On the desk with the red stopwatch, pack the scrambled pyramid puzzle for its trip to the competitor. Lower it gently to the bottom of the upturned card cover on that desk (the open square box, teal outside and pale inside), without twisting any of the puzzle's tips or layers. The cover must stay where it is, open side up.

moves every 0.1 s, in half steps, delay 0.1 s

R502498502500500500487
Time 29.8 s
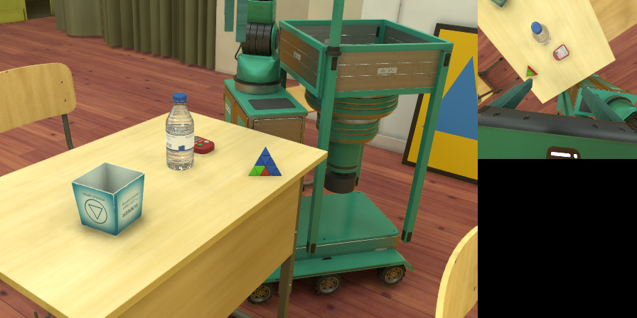C525 R501566581500600500478500598128e525474679

R505504495500498500500
R510514486498496502474
R519532470497488505500
R526548456493478507487
R531556449492472510500
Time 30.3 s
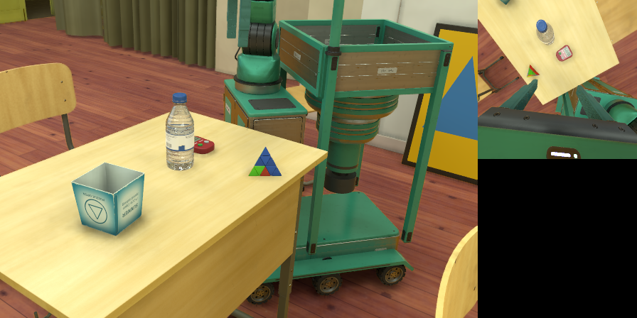C525 R504571576498600498472501596090e525475677

R531556447490468512486
R529550452490466514500
R526548454490464514487
R524544457488464512500
R523542459488466512487
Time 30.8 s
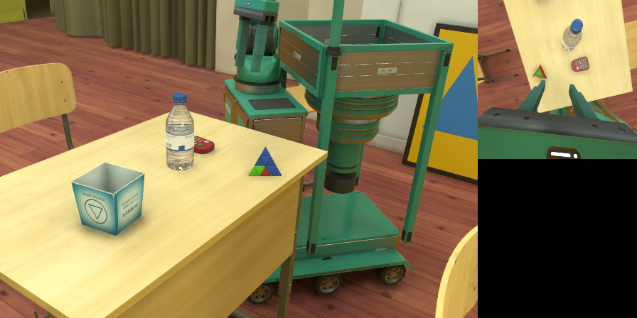C525 R510585563490599488444504583062e526477668

R525540461490466512500
R525542459490464512487
R523542461490466512500
R525544459488464512487
R527552458488466512500
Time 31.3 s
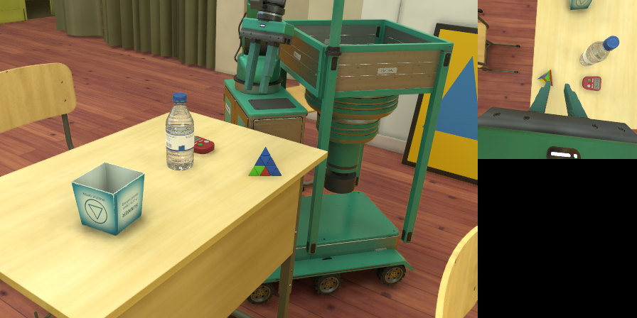C525 R516597553485596476421503561024e528479660

R530562454490468512500
R528566456494478509500
R526562465497488505500
R518548476
R513536483498498500500
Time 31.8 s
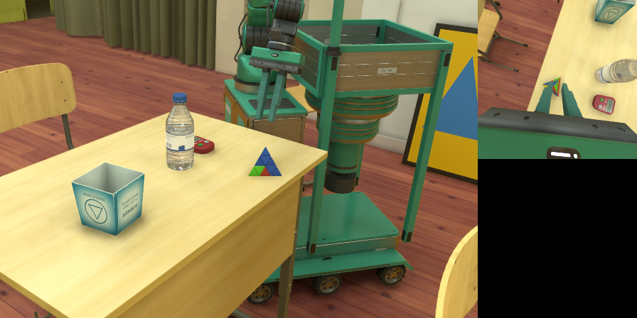C525 R523613542484593467410500543023e530483648

R508522490
R505514495
R504504497
hold
hold
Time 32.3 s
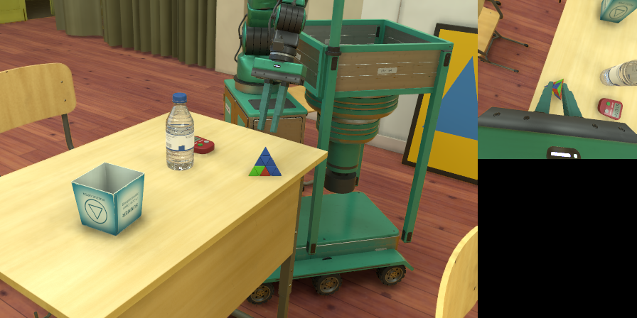C525 R524617540484593466410500543023e530486642

hold
hold
hold
R504498501
hold
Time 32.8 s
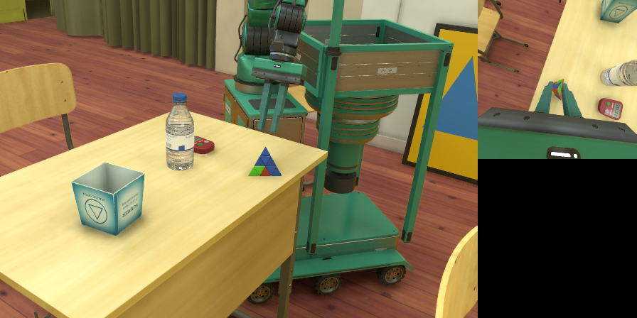C525 R524617540484593466410500543023e530486642

hold
R502502500
R502510500
R502522500
R502536500e494516471
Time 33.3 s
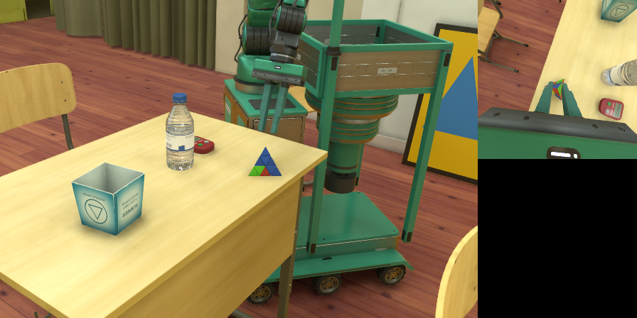C525 R524619540484593466410500543023e530487641

R502548500e495520464
R502548500e493522463
R500542500
R502532500
R502526500
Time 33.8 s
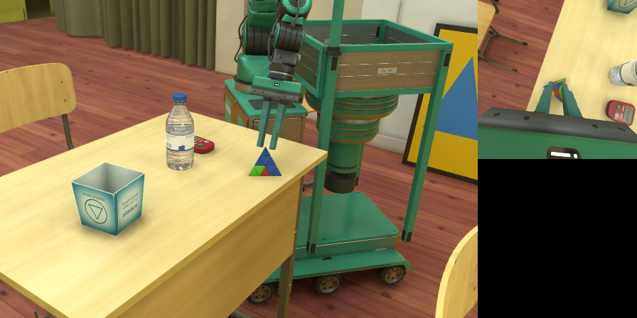C525 R524630540484593466410500543023e531490635

R502518502
R502512502
R502506500
R502504500
hold
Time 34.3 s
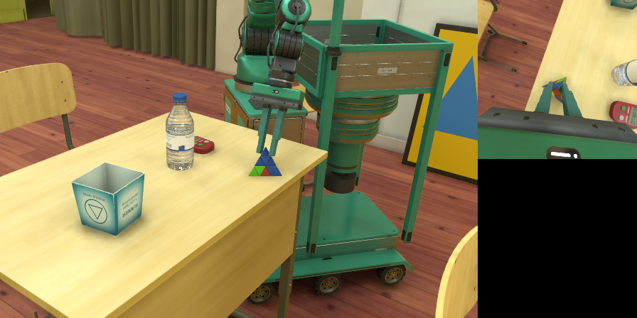C525 R524634540484593466410500543023e531492632

R502502502500500500497
R502502500500500500509
R502502500502500500490
hold
hold
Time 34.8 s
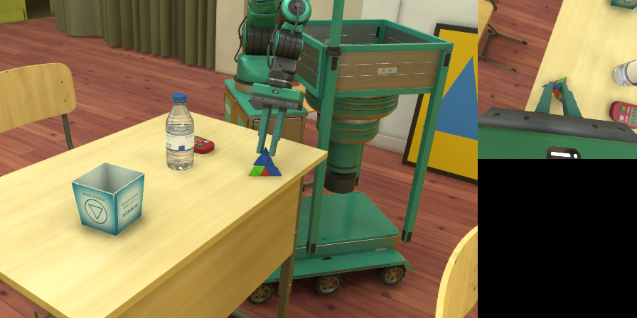C525 R524634540484593466410500543022e531492632

hold
hold
hold
hold
R502504502
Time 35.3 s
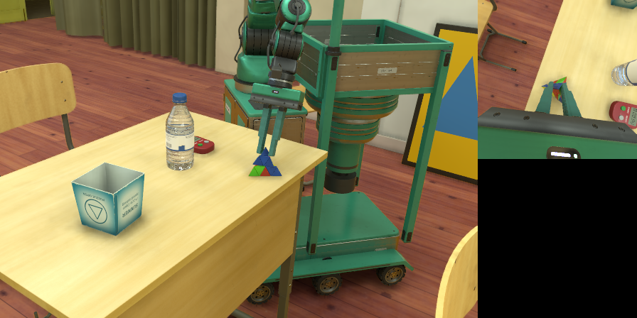C525 R524634540484593466410500543021e531492632

hold
R502506502
hold
hold
R502502502
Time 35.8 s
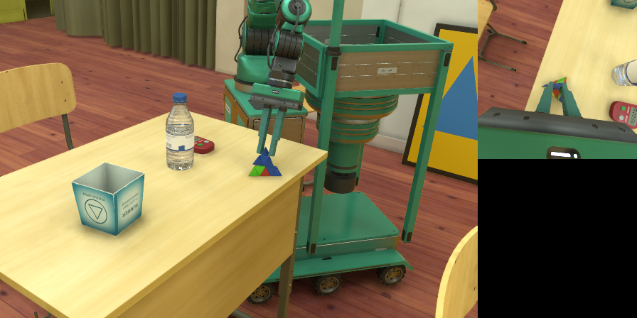C525 R524634540484593466410500543021e531492632

R502498502500500498505
R502496500
hold
R502498500
hold
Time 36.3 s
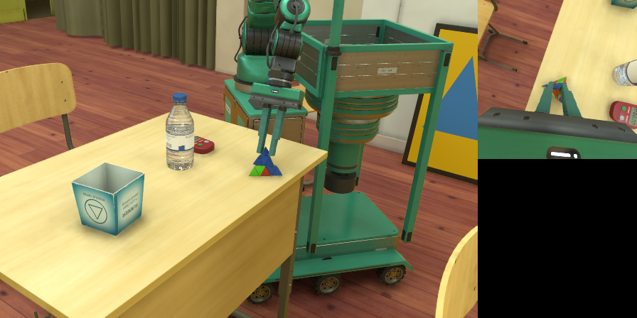C525 R524634540485593466410501543022e531492632

hold
hold
hold
R502488500
R502472500
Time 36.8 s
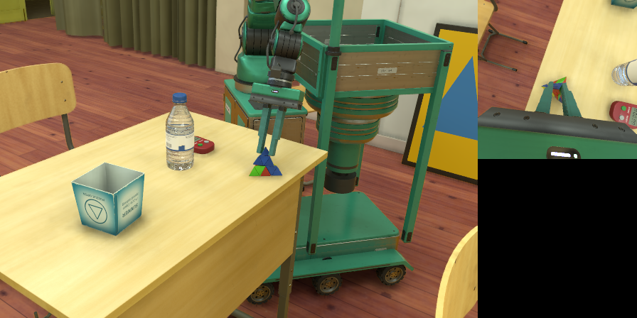C525 R524633540485593466410500543022e531492633

R502450502
R502432502
R502428500
R502438500
R502460500
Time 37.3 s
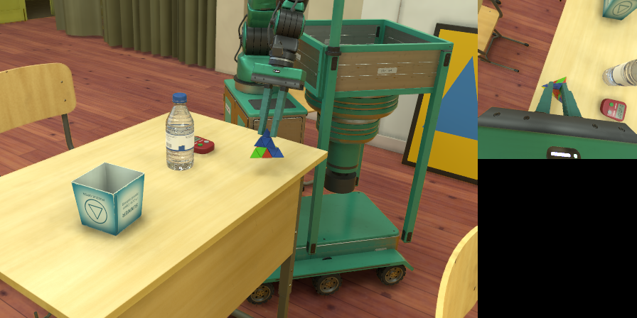C525 R524618540485593466410501543022e530486642

R502476500
R502490500
hold
hold
hold
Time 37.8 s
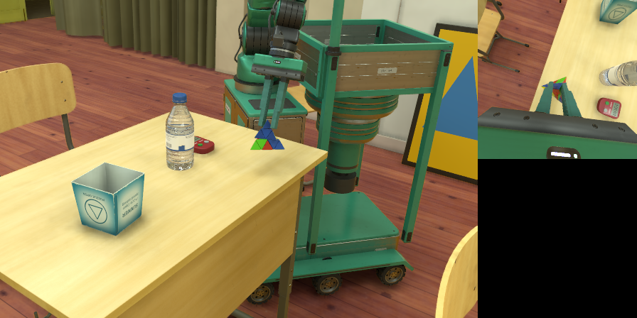C525 R524615540485593466410500543022e530485644

R502508500
R502520500
R502536500
R502546502
R502550502
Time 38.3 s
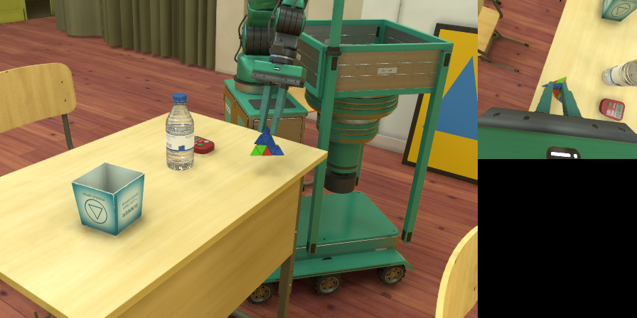C525 R524622540485593466410500543022e530487640

R502544502
R502536500
R502528500
R502522502
R502518502
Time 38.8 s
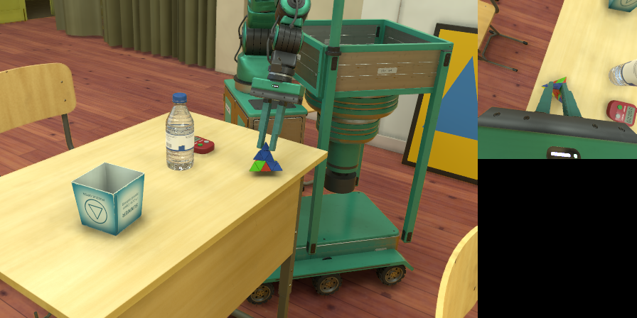C525 R524631540485593466410500543022e530490635

R502512500
R502508500
R502504500
R502502502
hold
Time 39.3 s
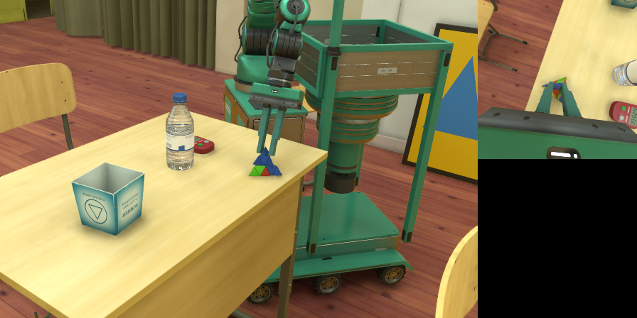C525 R524634540485593466410500543022e530492632

hold
hold
R502500500500500502519
hold
hold
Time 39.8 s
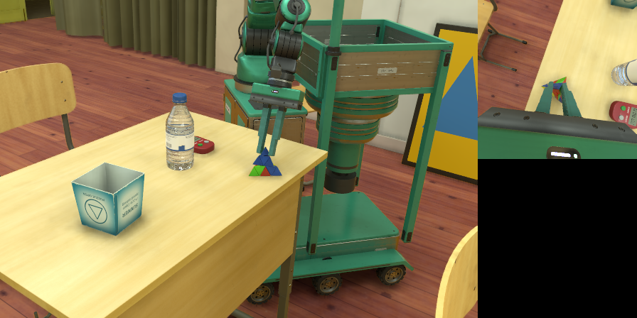C525 R524634540484593466410500543022e530492632

hold
hold
hold
R502492502502504498500
R502484502505508495500
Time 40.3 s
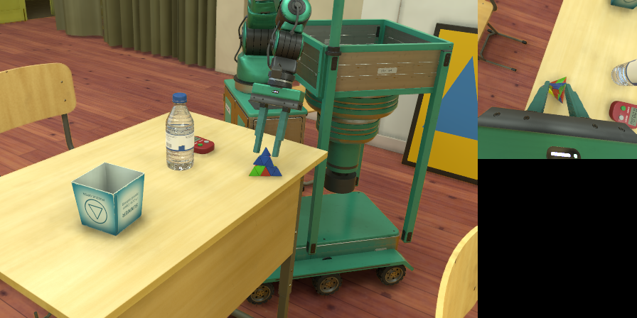C525 R524633540484593467410500544041e530492632

R504480501511512492500
R504482501518518488500
R504484501522524486500
R502488502523524483500
R505488503523524483500
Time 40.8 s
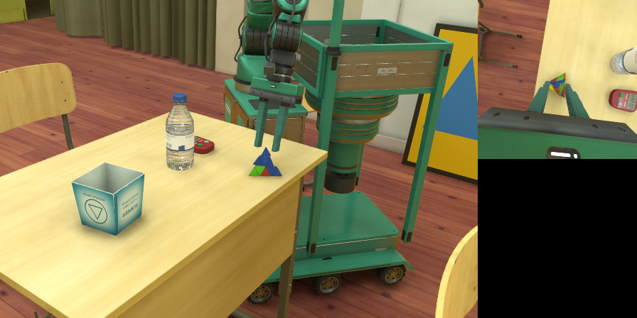C525 R525629540490598484419502558041e527493630

R503490504522524486500
R505494503518520488500
R502496502514514489500
R504498501509510492500
hold
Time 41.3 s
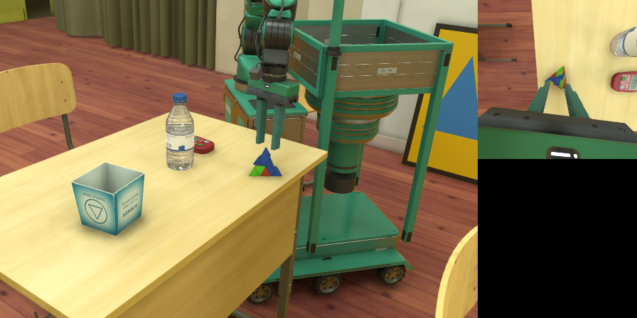C525 R525628541499600499429500571041e522497625

R504498499502502500500
R502498500
hold
hold
R502510502500498500500e492508491
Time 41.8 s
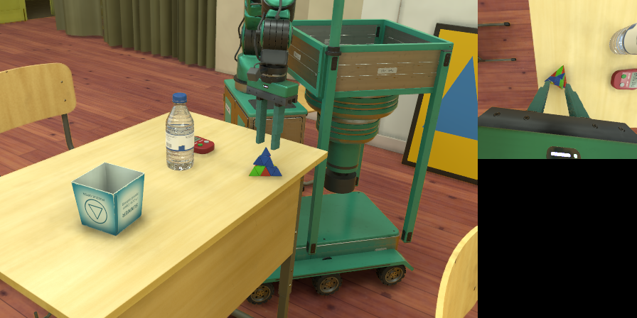C525 R525628541500600500430500571041e522498625

R502522502
R502530502500498500500
R500528502
R502522502
R502516502
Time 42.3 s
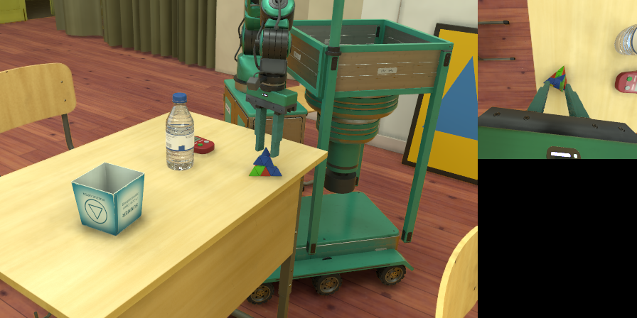C525 R525634541500600500429500570041e522499622

R502510500
hold
R502500500
R502500502500500500496
hold
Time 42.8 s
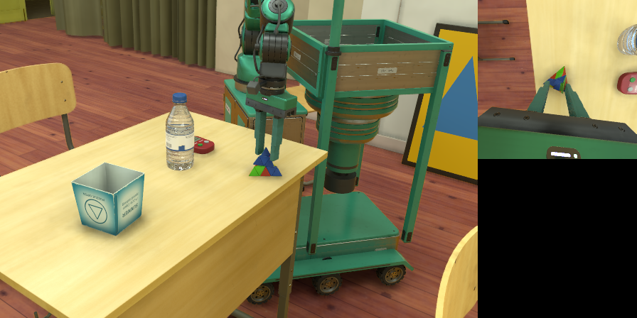C525 R525636541500600500429500570041e522500621

hold
hold
R502498500498500500496
hold
R502498500500500500496
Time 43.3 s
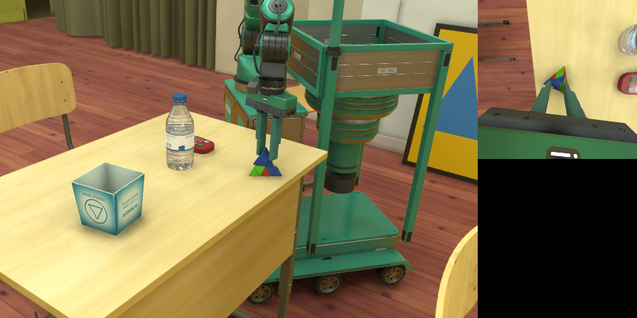C525 R525636541500600499429500570033e522500621

hold
R502500502500500500496
R502500502
R502500502500500500496
R502500500
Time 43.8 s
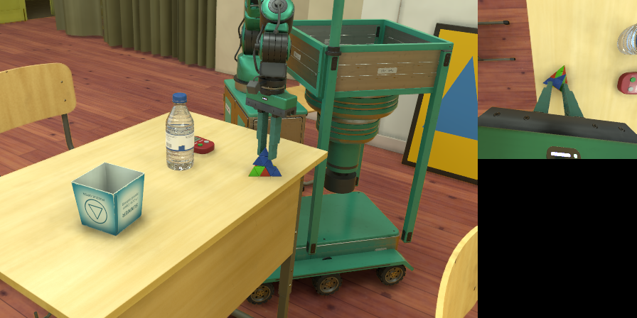C525 R525635541500600500429500571026e522500621

R502500500500500500496
hold
R502502500500500500505
R500506502500500500505
hold
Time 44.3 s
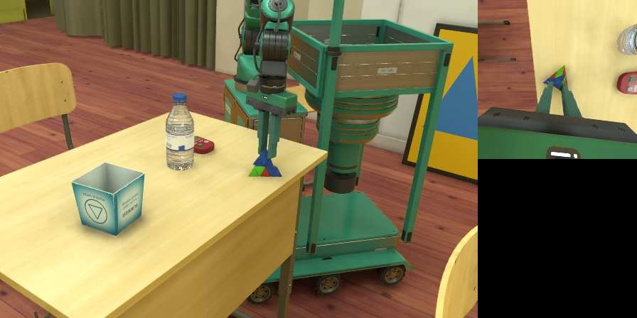C525 R525635541500600500429500571022e522500622

hold
R502508500502494500500
R502508502502488500500
R502508502500482502500
R502508502500476502500
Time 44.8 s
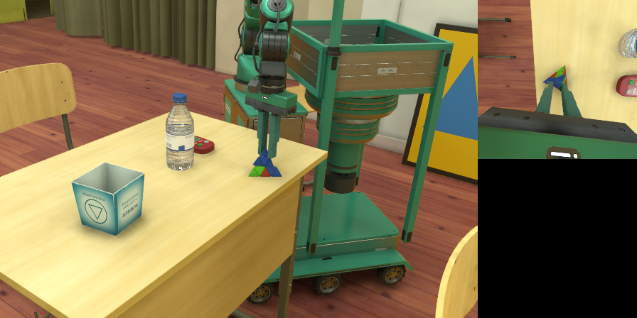C525 R525635541500600500425501566022e522500622

R502508502500472500500
R502508502500472500500
R502508502500474500500
R502508502502480500500
R502508502502486502500
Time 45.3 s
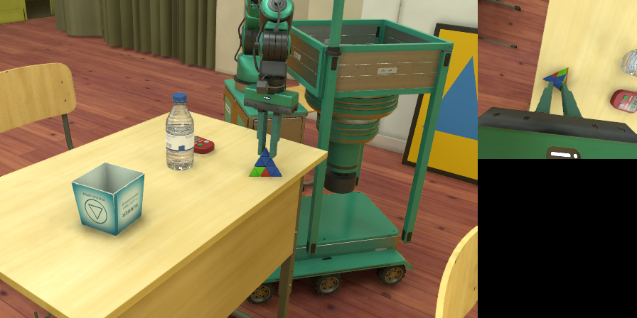C525 R525635541500600500411501546022e523500622

R502508502500492502500
R502508502500496500500
hold
hold
R500504502
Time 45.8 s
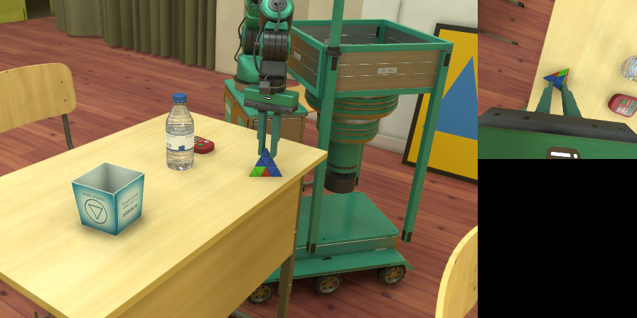C525 R525635541500600499410501543022e524499622

R500500502500500500510
hold
hold
R502500500
hold
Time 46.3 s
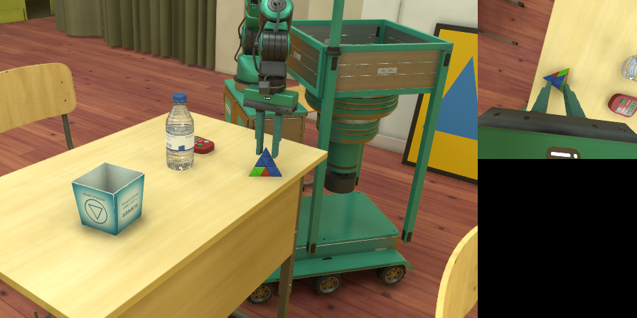C525 R525635541501600500410501543032e524499622

hold
hold
R502496500496500503500
R500492498491500506500
R499492496485500509500
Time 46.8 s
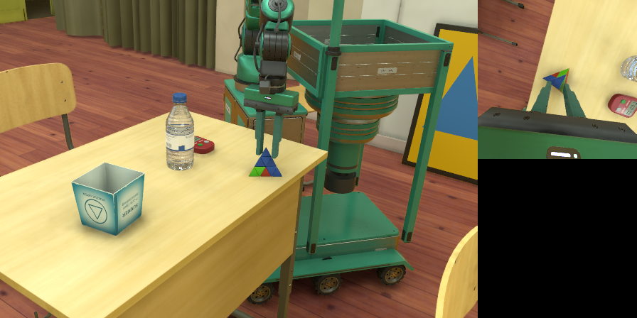C525 R525634541499600496410500543032e525498623

R499494494480500510500
R501494494478500510500
R501494494476500511500
R499496494478502512500
R501496494478502512500
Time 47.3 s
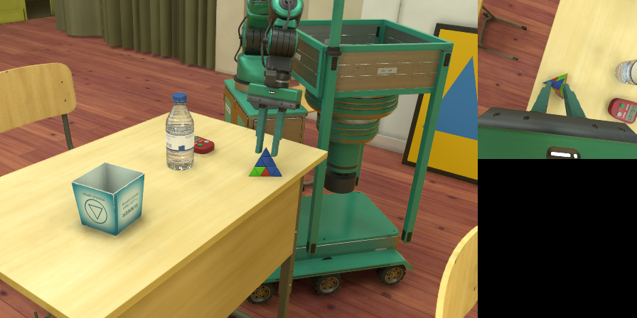C525 R524633540491597479410501543032e528494629

R501500496481500510500
R500500498487500507500
hold
R502500500
hold
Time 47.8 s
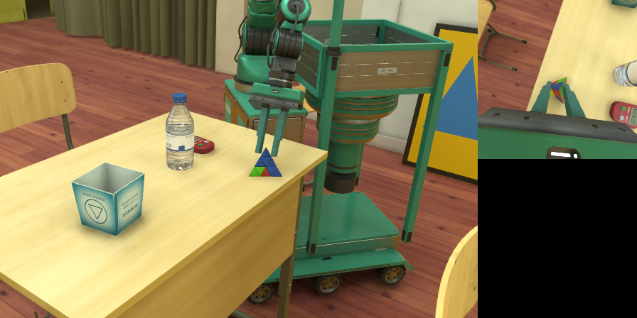C525 R524633539485593468410500543032e531492632

hold
hold
R500500500500500500496
hold
hold
